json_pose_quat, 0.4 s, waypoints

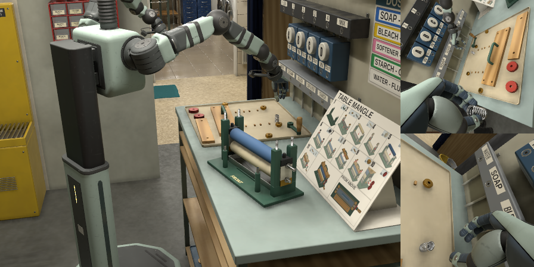R 680 -276 976, 3 -10 -99, 97 26 1, 27, tips 13 19 104, 20 59 106, 5 59 105, -8 34 55. L 489 217 1118, 10 5 -99, -49 87 -1, 11, tips 12 -26 104, 20 -50 105, 5 -50 105, -8 -36 47. Base. Camera -809 -1548 1605, 59 72 -38, 76 -64 -3
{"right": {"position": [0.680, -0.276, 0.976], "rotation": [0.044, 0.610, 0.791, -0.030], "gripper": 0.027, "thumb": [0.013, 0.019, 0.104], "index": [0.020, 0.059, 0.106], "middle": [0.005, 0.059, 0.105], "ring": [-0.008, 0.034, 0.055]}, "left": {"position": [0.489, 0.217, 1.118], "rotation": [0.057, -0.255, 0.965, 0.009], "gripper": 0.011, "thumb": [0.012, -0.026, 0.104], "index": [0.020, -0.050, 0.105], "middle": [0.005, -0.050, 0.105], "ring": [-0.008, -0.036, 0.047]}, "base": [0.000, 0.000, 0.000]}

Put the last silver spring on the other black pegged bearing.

{"right": {"position": [0.679, -0.272, 0.952], "rotation": [0.044, 0.606, 0.794, -0.030], "thumb": [0.012, 0.019, 0.104]}, "left": {"gripper": 0.000, "thumb": [0.013, -0.033, 0.103], "index": [0.019, -0.046, 0.104], "middle": [0.005, -0.046, 0.104]}}
